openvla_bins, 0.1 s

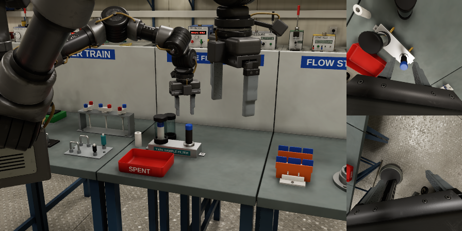R 110 -28 702, 2 95 31, 36 28 -89, 110. L 45 -14 1433, 2 95 31, 97 -9 21, 46. Base. Camera 591, -2 -95 -31

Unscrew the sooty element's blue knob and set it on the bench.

128 128 128 128 128 128 255 131 135 124 129 160 138 107 128 128 128
